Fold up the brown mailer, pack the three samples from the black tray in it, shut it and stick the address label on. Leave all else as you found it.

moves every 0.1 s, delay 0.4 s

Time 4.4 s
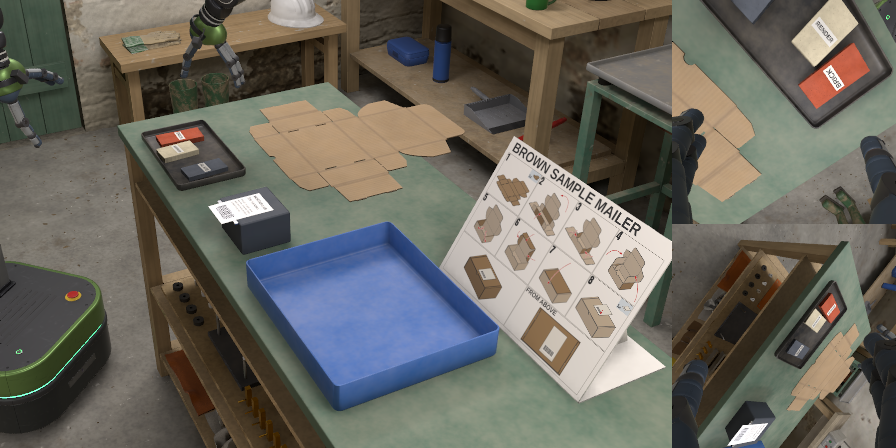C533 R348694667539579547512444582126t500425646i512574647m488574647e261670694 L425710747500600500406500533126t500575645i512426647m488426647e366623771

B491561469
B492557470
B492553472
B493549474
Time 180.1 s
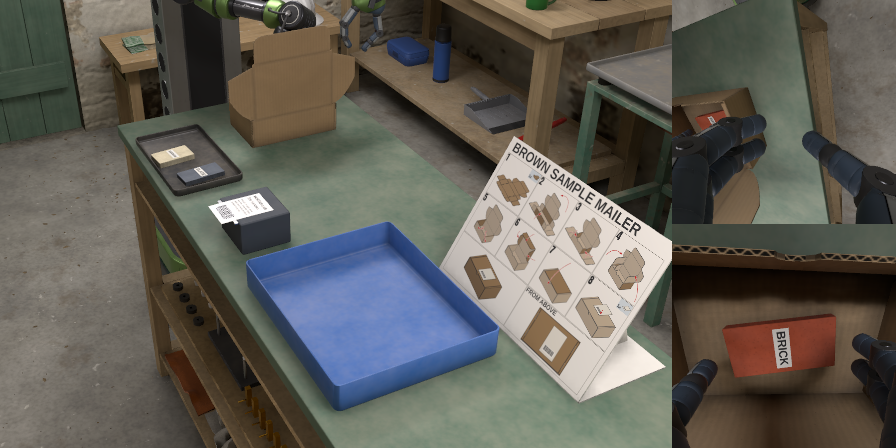C533 R465738765508600502582493557113t500434645i512564647m488565647e401675819 L513713808473594478594530515030t500524646i512477646m488477647e466686886

R424492472499500501500
R421495469498501502500i500501500
R421497467498502503500
R425500463497504503500
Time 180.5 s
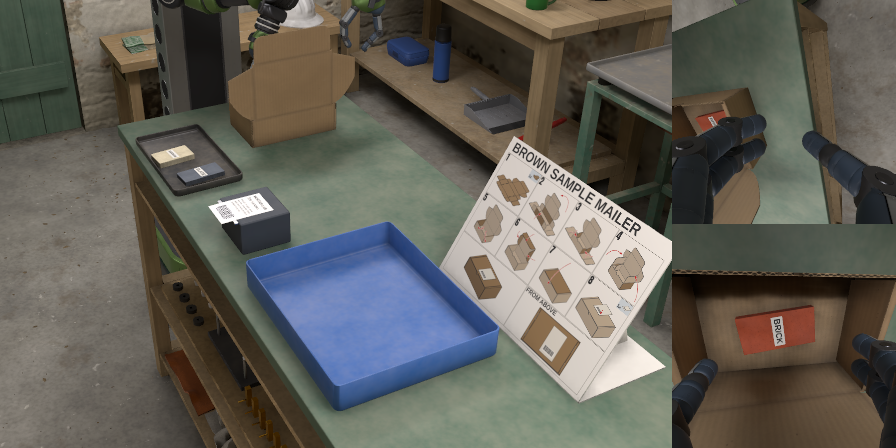C533 R460724764520598503581482555113t500434646i512564647m488565647e393679822 L513713808473594478594530515030t500524646i512477646m488477647e466686886

R428504459496507504500
R436509451495508505500
R445513443494509505500
R465516435494506505500
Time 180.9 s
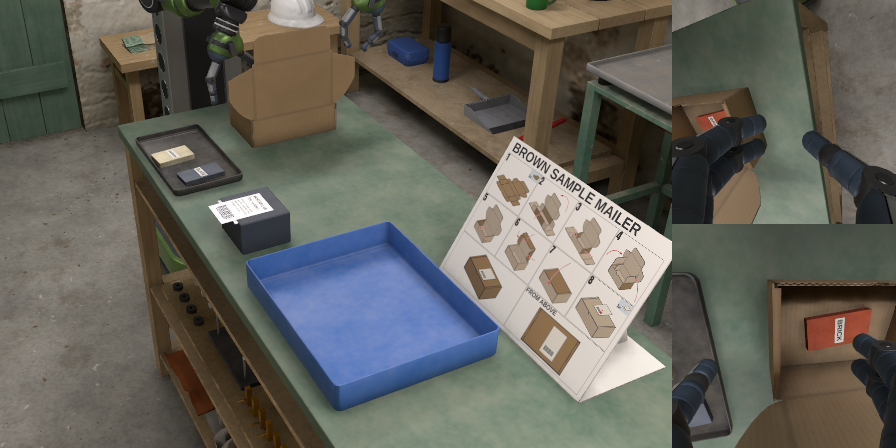C533 R435722754519598501582483555114t500434646i512565647m488565647e381683824 L513713808473594478594530515030t500524646i512477646m488477647e466686886

R490517428494501504500
R513518425495497503500
R528518425495494502500
R531516432496493501500
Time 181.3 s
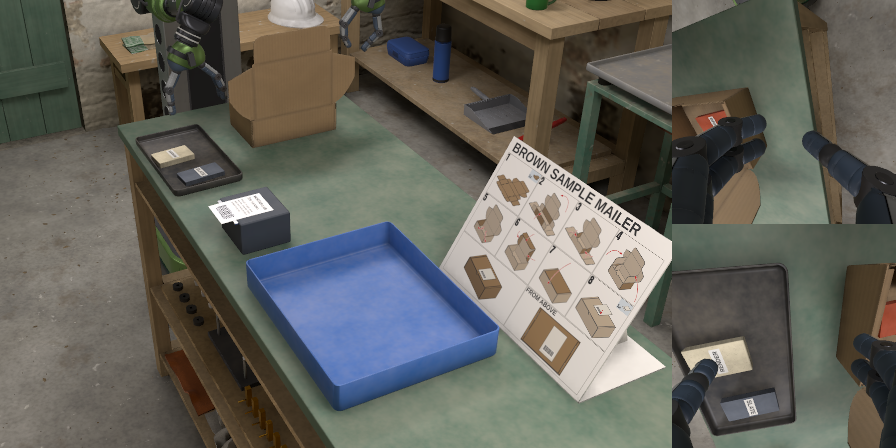C533 R413724738515599496587489549114t500434646i512565647m488565647e376683822 L513713808473594478594530515030t500524646i512477646m488477647e466686886

R528513444496494501500
R520508462497496500500
R512503480
R506500493
